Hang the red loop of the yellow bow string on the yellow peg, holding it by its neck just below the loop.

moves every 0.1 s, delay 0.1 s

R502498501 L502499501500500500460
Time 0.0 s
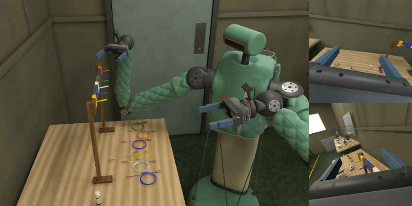C530 R440621563467507406406500533110e449737649 L538624436402516486488512599110e684699431

L498501505500500500460
L491504513500500499460
L483508521501499498460
R501499500 L477512528501499497475
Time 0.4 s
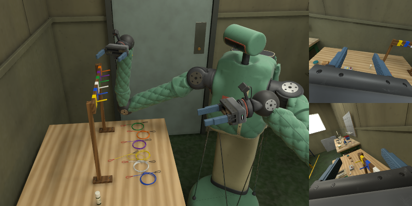C530 R440621564467507406406500533110e449737649 L535626439402517486488512599060e682700430

L473516534502498496500
L470520537502498495500
L469523539502498494500
L468525540503498493500
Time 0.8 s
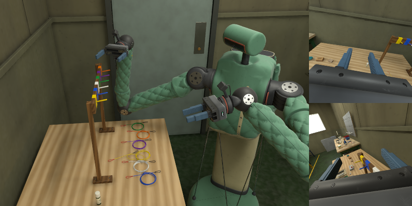C530 R440621563467507406406500533110e449736649 L521635455404525484486510598045e665700430

L469526540503497492500e455498504
L469527539503497492500e457497505
L470528538503497492500
L471530538503498492500
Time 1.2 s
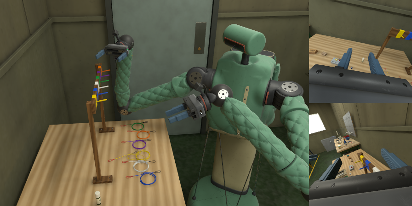C530 R440621563467507406406500533110e449736649 L508646469408535481483507598045e651699431

L472531537503498491500
L472532536504497491500
L473532536504496491500
L472534537504497490500
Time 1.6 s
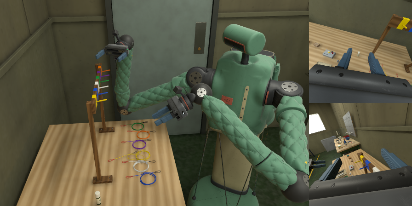C530 R440621563467507406406500533110e449736649 L495659484414547480480504598045e634699435

L473534536503497490500
L474535534503497490500
L475537535504497490500
L475537534504496491500
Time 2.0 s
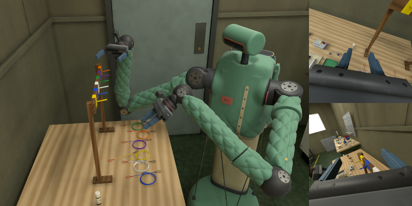C530 R440621563467507406406500533110e449736649 L483675499423560479476503597045e616701442

L475537534503496491500
L475538534503497491500
L476537532504497491500
L477539531504497491500
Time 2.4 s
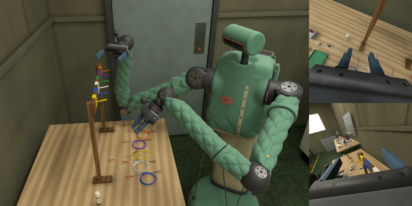C530 R440621563467507406406500533110e449736649 L472691513432571479471501596045e600704452

L477540532503497492500
L477541531503497492500
L478540530503498492500
L479542529503498493500
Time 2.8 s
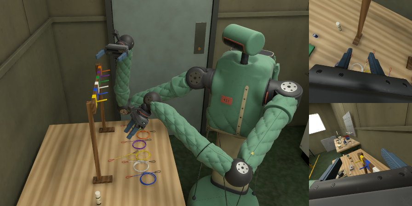C530 R440621563467507406406500533110e449736649 L461709525443580480467500594045e587708463

L479543528503498494500
L479544528503498494500
L480543526502498494500
L481545525502498495500
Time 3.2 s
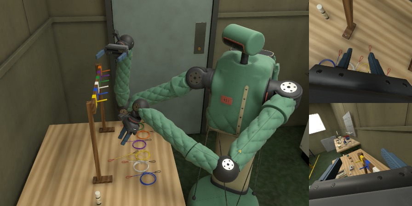C530 R440621563467507406406500533110e449736649 L450730538453586482464500593045e575716477

L482548523501498496500
L484548520501499498500e488522529
L486546516
L489540512
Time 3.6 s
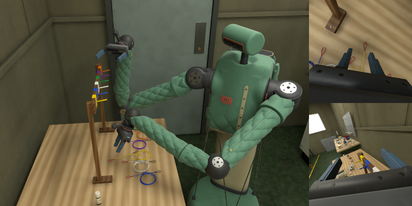C530 R440621564467507406406500533110e449735649 L444749546457588482462500593045e571721486

L493532507
L496524503
L499515502
hold
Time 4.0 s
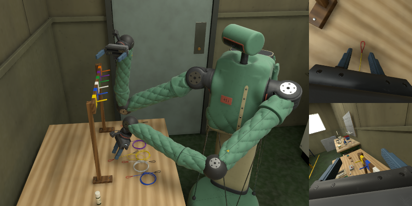C530 R440621563467507406406500533110e449735649 L440762549457588482462500593045e570727491

hold
hold
L501498500
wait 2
L502496500
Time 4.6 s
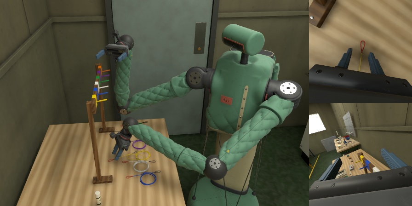C530 R440621563467507406406500533110e449735649 L440763549456588482462500593045e570728491

hold
hold
hold
L501499501500500500484
L501500502500499500500
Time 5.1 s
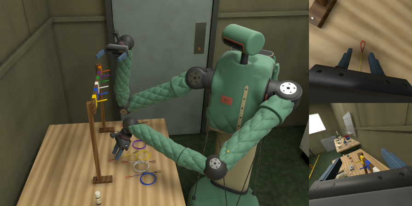C530 R440621563467507406406500533110e449735649 L440762549456588482462500593045e571728491

L500502503500497500500
L500503503500496500500e493498508
L500504503500495500500e492494506
L500503501500496500500e493492504
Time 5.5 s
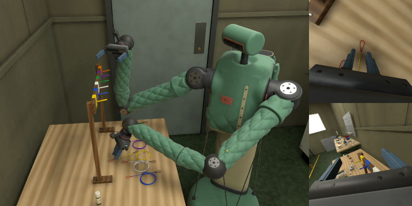C530 R440621563467507406406500533110e448735649 L440764550458588480458500591029e569727492

L501504501500496500500e493492504
L501504500
L501504501
L501503501
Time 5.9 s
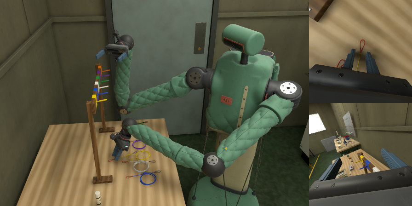C530 R440621563467507406406500533110e448735649 L439766550458588479454500589029e568725492

L501502501
L501501500
L502502500
L501498500
hold
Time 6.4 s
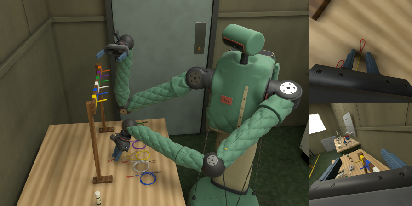C530 R440621563467507406406500533110e448735649 L439767550458588479454500589029e568726493

hold
hold
hold
hold
L502499501500500500471
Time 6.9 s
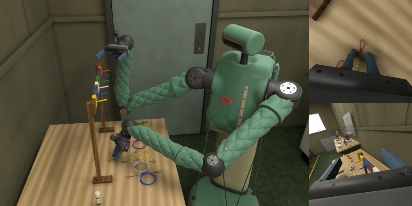C530 R440621563467507406406500533110e448735649 L439767550458588479454500589029e568726493

hold
L501500500
hold
hold
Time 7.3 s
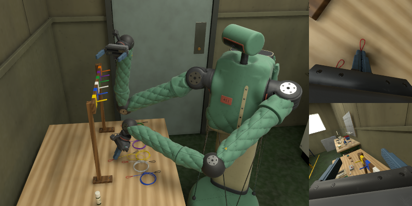C530 R440621564467507406406500533110e448735649 L440767550458588479454500589001e568726493

hold
L504493500
L508485500
L513474499
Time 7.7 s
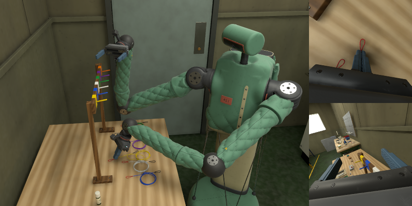C530 R440621563467507406406500533110e448735649 L441765550458589479454500589001e569725491

L517466498499500501500
L520458496499501503500
L522452494498502506500
L522450490497503509500
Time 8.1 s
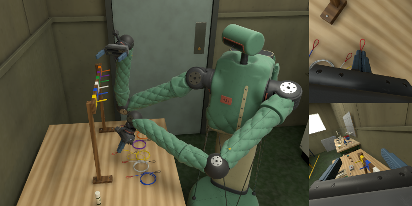C530 R440621563467507406406500533110e448735649 L448749548454586478456499590001e572719483

L521449489497504511500
L519449487496505512500
L519448486496506514500
L517448485496506515500
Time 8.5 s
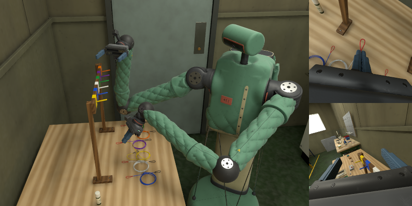C530 R440621563467507406406500533110e449736649 L456728543438575477463497593001e580712471

L517448485495506516500
L515446484495506517500
L513448484495506516500
L511446483495507517500
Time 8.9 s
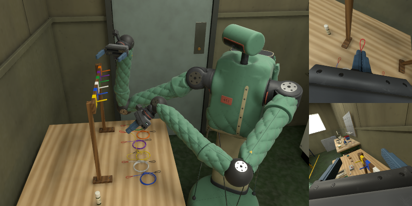C530 R440621563467507406406500533110e449736649 L462706536421557479472496596001e590706460

L509446483495507517500
L507444482495506516500
L503444483496506515500
L498444484496506515500e512487489
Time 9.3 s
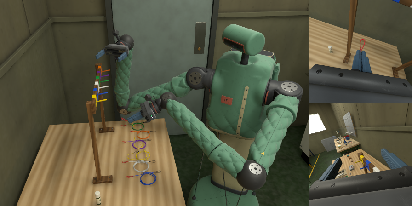C530 R440621563467507406406500533110e449736649 L465684529408536484482497598001e598702452

L493446485496505514500e507486492
L488451488497504511500e499484497
L485462492498503508500e494487501
L486472496498502506500
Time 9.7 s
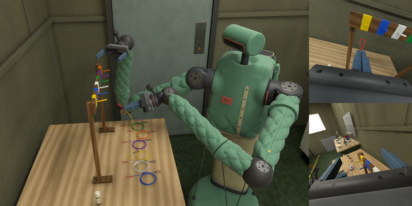C530 R440621563467507406406500533110e449736649 L461666524403522488487499599001e600696449

L489480498499501504500
L495489500
hold
L502498500
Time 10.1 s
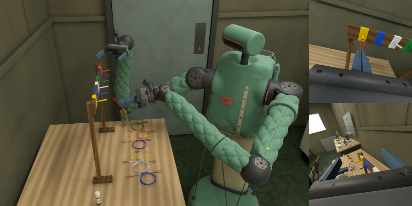C530 R440621563467507406406500533110e448736649 L456660523402518489489500599001e598693450

hold
hold
hold
hold
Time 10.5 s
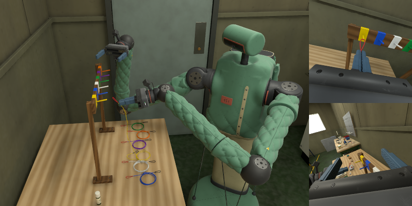C530 R440621563467507406406500533110e449736649 L456660523402518489489500599001e598693450

hold
hold
hold
hold
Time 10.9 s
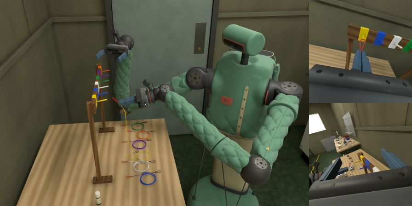C530 R440621563467507406406500533110e449736649 L456660523402518489489500599001e598693450

hold
hold
hold
hold
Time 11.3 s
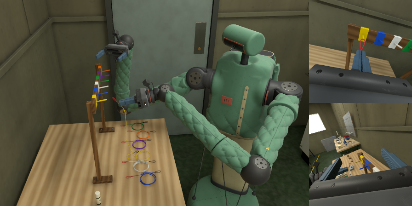C530 R440621563467507406406500533110e449736649 L456660523402518489489500599001e598693450

hold
hold
hold
hold
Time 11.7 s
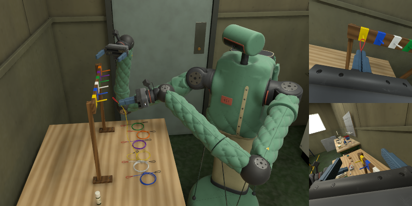C530 R440621563467507406406500533110e449736649 L456660523402518489489500599001e598693450

hold
hold
hold
hold
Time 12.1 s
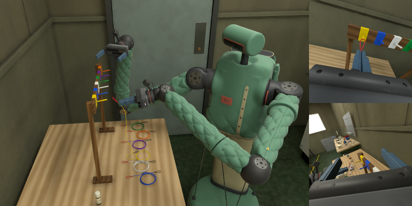C530 R440621563467507406406500533110e449736649 L456660523402518489489500599001e598693450

hold
L499498501
L495498502
L493498502
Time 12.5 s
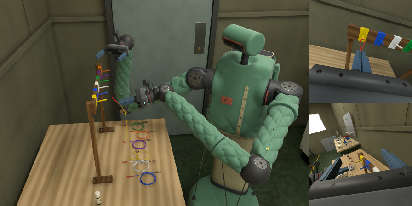C530 R440621563467507406406500533110e449736649 L456660523402518489489500599001e598693450

L493498501
L492499500
L490500499
L489500499
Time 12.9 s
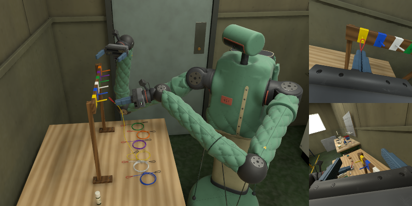C530 R440621563467507406406500533110e448736649 L451660523402518489489500599001e595693453

L489500499
L489500499e492499506
L488501499e492499506
L488500499
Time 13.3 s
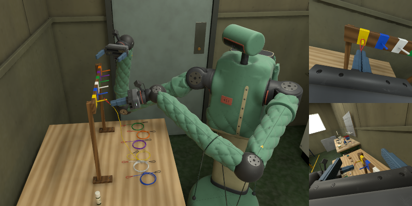C530 R440621563467507406406500533110e449736649 L446661522402518489489500599001e593693454

L490501500
L493501500
L497502500
hold
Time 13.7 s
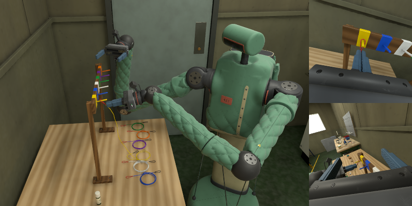C530 R440621563467507406406500533110e449736649 L441662522402518489489500599001e590693456

hold
hold
hold
hold
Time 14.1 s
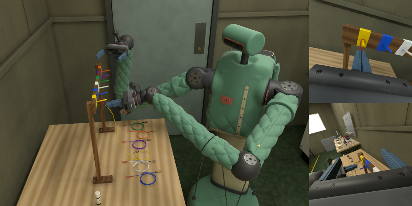C530 R440621563467507406406500533110e449736649 L441662522402518489489500599001e590693456

hold
L502498501
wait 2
L502498501500500500535
hold
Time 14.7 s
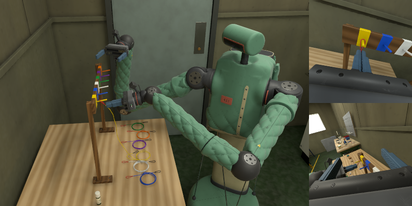C530 R440621563467507406406500533110e449736649 L441662522402518489489500599009e590693456

hold
hold
L506499501
L514499502
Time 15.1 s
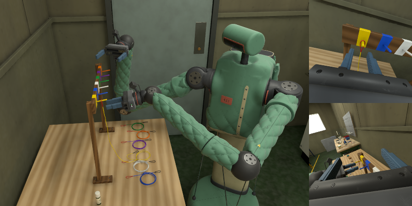C530 R440621563467507406406500533110e449736649 L441662522402518489489500599036e590693456

L524498502
L533497503e516505489
L540496505e519503487
L543496505e520503487
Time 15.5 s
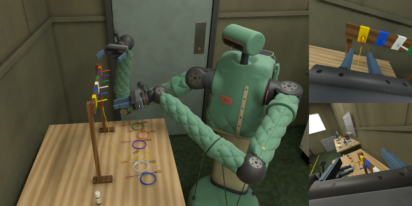C530 R440621563467507406406500533110e449736649 L452662523402518489489500599036e595694453

L539496505e518505489
L531496504e513502492
L520496503
L509497502
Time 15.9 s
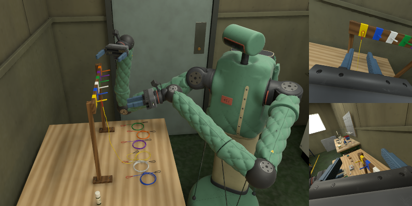C530 R440621563467507406406500533110e449736649 L467661525402518489489500599036e603695448

L503498501
hold
hold
hold
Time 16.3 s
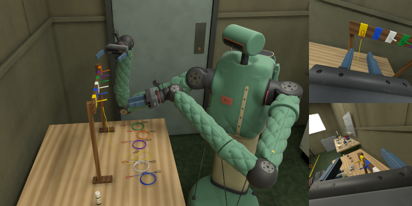C530 R440621563467507406406500533110e449736649 L467661525402518489489500599036e604695447

hold
hold
hold
hold
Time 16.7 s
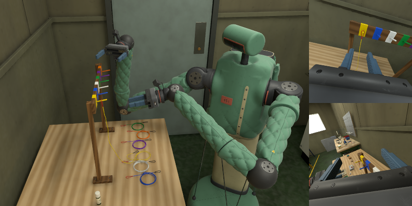C530 R440621563467507406406500533110e449736649 L467661525402518489489500599036e604695447

hold
hold
hold
hold
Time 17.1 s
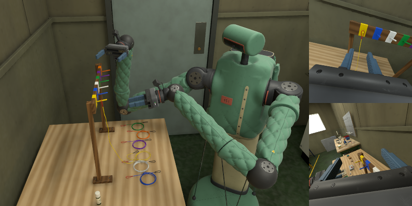C530 R440621563467507406406500533110e449736649 L467661525402518489489500599036e604695447

hold
hold
hold
hold
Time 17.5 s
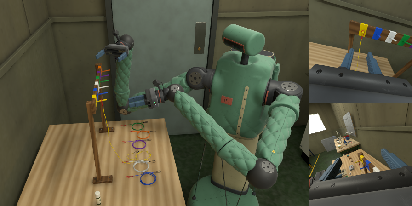C530 R440621563467507406406500533110e449736649 L467661525402518489489500599036e604695447

done
